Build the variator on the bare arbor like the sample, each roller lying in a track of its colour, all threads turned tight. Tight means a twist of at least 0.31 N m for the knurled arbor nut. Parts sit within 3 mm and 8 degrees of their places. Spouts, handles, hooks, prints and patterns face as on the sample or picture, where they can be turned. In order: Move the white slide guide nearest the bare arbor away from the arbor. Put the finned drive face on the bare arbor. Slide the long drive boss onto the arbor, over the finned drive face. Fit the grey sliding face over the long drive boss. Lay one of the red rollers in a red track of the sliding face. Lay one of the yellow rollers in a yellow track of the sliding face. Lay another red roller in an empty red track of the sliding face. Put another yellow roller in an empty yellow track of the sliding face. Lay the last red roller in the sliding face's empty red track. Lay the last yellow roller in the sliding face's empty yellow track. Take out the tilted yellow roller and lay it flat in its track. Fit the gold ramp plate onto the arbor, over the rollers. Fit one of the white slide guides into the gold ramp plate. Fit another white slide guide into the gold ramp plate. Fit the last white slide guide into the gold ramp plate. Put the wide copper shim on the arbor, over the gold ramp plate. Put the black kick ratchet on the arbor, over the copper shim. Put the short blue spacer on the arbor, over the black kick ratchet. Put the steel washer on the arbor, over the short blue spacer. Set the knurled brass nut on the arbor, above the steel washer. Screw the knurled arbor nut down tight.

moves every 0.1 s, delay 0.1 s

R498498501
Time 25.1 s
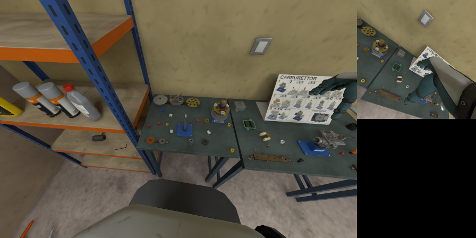C552 R617570323500600500515500599096t515488623i521606624m504606625r487607622l472604602e624555226 E509551

R500500505501502502500e500508502
R502503510503505505500e499520511
R505508518505509509500
R506513525506511512500
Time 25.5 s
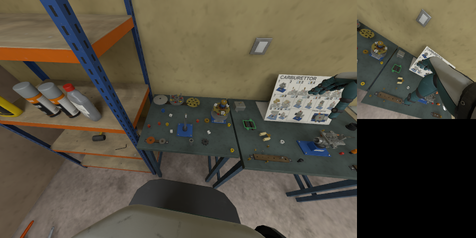C552 R618571326496600503519498598096t515488623i521606624m504606625r487607622l472604602e624558228 E509551

R504519530507513514500
R499526533506513516500
R493532534504512515500
R487536533503510514500
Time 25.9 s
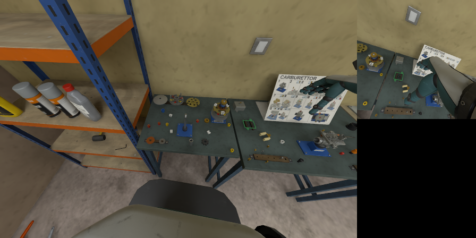C552 R618580337478597513535496593096t515488623i521606624m504606625r487607622l472604602e620577238 E509551

R484533528502508511500
R485526520501505507500
R490514510500503504500
R495505503
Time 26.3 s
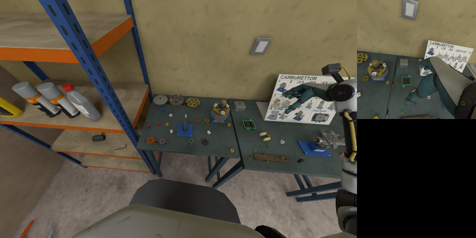C552 R613592347467593517544499590096t515488623i521606624m504606625r487607622l472604602e610594250 E509551

hold
hold
hold
hold
hold
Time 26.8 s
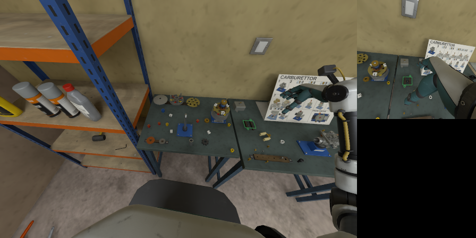C552 R613592347466592517545500589096t515488623i521606624m504606625r487607622l472604602e608595252 E509551

R497497500
R497496499
hold
hold
hold
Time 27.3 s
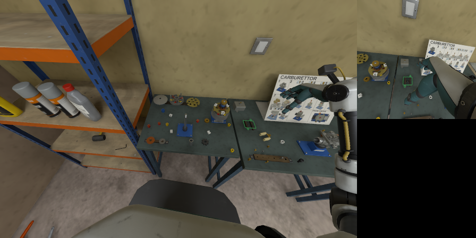C552 R612592347466592517545500589096t515488623i521606624m504606625r487607622l472604602e608595252 E509551

hold
B500505501
B501514504
B503526507
B504538509
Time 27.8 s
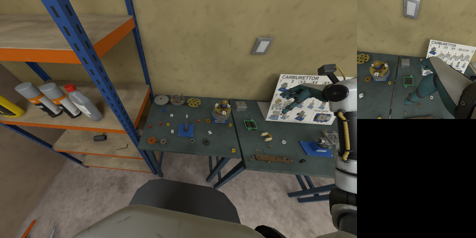C552 R611592347466592517545500589096t515488623i521606624m504606625r487607622l472604602e607595252 E509551

B505549512
R495497502 B505557514
B505563516
B505567517
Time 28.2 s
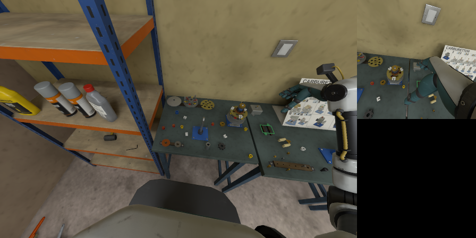C552 R611592347466592517545500589096t515488623i521606624m504606625r487607622l472604602e611596251 E509551

B506569518
B506568517
B505564516
B505560515
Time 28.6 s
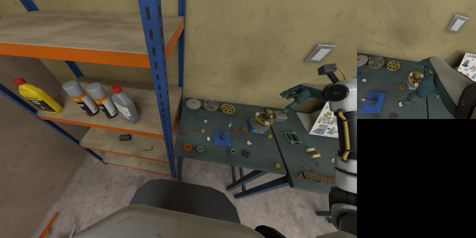C552 R612592347466593517545500589096t515488623i521606624m504606625r487607622l472604602e612595250 E509551

B505552513
B504542511
B503531508
B502520505
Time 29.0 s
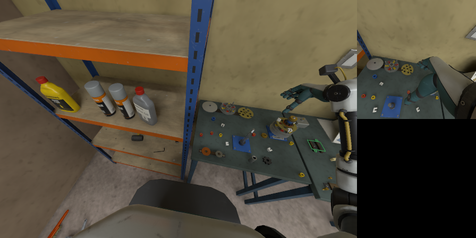C552 R613592347466593517545500589096t515488623i521606624m504606625r487607622l472604602e612595250 E509551

hold
hold
hold
hold
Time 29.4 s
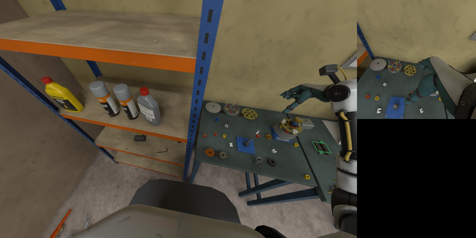C552 R613592347466592517545500589096t515488623i521606624m504606625r487607622l472604602e609595251 E509551

hold
hold
hold
hold
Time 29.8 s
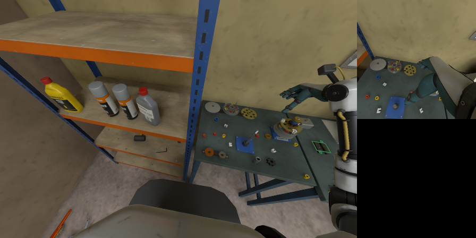C552 R612592347466592517545500589096t515488623i521606624m504606625r487607622l472604602e608596252 E509551

hold
R499499499
R498504500e501505498
R497513500e502513498
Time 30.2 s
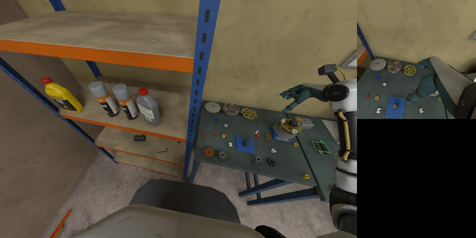C552 R612592347466592517545500589096t515488623i521606624m504606625r487607622l472604602e608595252 E509551

R498523500e503521497
R499527500e504524496
R499525500e505522496
R499520499e506519496
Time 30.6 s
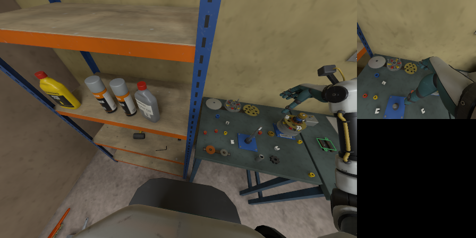C553 R612593346466592517545500589096t515488623i521606624m504606625r487607622l472604602e609594250 E509551

R499510499e506513498
hold
hold
R498497499
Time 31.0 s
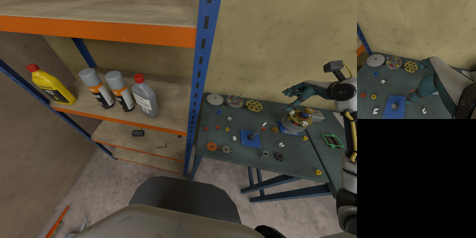C553 R612591344466592517545500589096t515488623i521606624m504606625r487607622l472604602e610594248 E509551

hold
hold
hold
Ri499500500m500493500r500499500
Ri497500500m500467494r500480501l501492504
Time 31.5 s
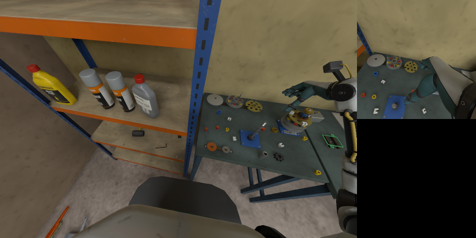C553 R612591344466592517545500589096t515488623i521606624m504606625r487607622l472604602e610594248 E509551

Ri495500500m501444473r501448487l503463506
Ri495500500m502449457r502437457l507439486
Rm501472460r502457447l506446460
Rr502485460l505472455
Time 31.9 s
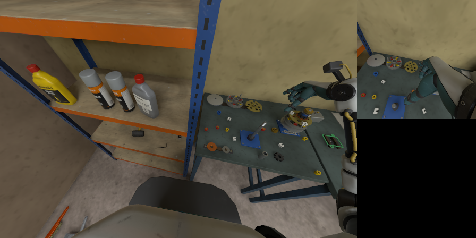C553 R612591344466592517545500589075t515488623i517605624m505552601r488555608l474566608e610594248 E509551

Rm501498492r501499486l501496473
Rm501499495r500500498l500500491
R497499500t500505502i500490502r500500497l500501495
R492505498t500512501i500483498m500500497
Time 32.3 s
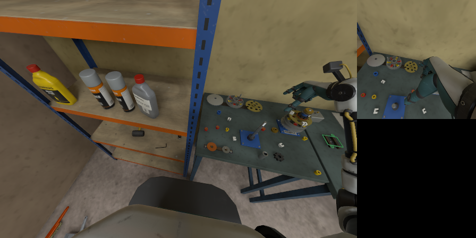C553 R612591344466592517545500589072t515488623i515605624m506544577r490540569l479539563e610594248 E509551

R485513497501499499500t500512501i500484497
R473525496501496496500t500512501i500487489
R461532496502492493500t500506499i501488485
R451539495501487491500t500503497i501489487
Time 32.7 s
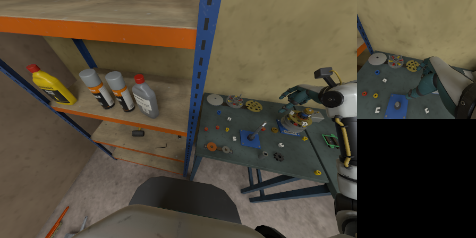C553 R607596344467593518543498590048t515501626i515586620m506544574r490540566l479539560e608597246 E509551

R446542494500484489500t500505493i501490493
R445545494499483488500t500510486i501492498
R447548493499484489500t501511484i501495500
R455551488498486490500t500510488
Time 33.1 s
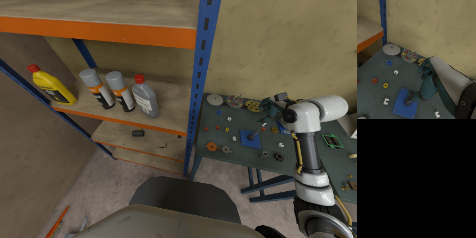C553 R589612342477596513525493596033t516509619i517572608m506544574r490540566l479539560e591616247 E509551

R464554483496488490500t501509494i500499500
R476553478494492492500t501506499
R486550476494495494500t500502499i500495498m500500499r500501499l500500499
R494539481495498496500i500499500m499500500r500501500l501500500
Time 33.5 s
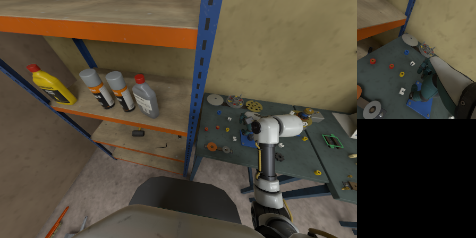C553 R575633336488599506509495599020t517521607i517569608m506544574r490540566l479539560e567630243 E509551

R497528488t500502499m500500501
R498514496t501506499i501497499m500500499r500500499l500500499
R499505499499500500500t501503500i500502500m501500500r500500501l499500500
Rl500499500
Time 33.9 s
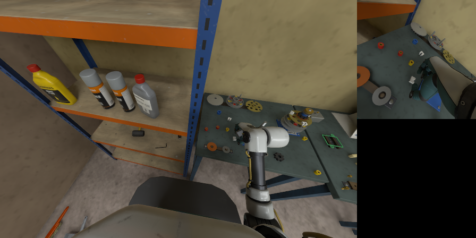C553 R574645330491600501507499600017t517524606i517567607m506544574r490540566l479539559e562633236 E509551

Ri499503501m500500501r500500501l500500501
hold
hold
R498505501500501500500
R498511501501503500500
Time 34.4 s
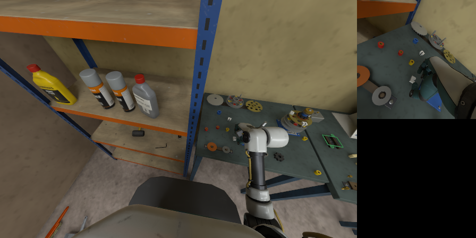C553 R574645330491600500507500600017t517525606i517569608m506544574r490540566l478539560e562632236 E509551

R498516501
R498514500
R498509500
hold
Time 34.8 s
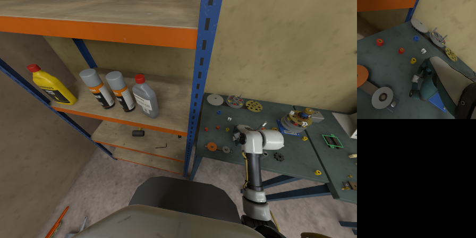C553 R574650331491600501510500600017t517525606i517569608m506544574r490540566l478539560e559633235 E509551

hold
hold
Rt500505500i500495500
hold
Ri500495500
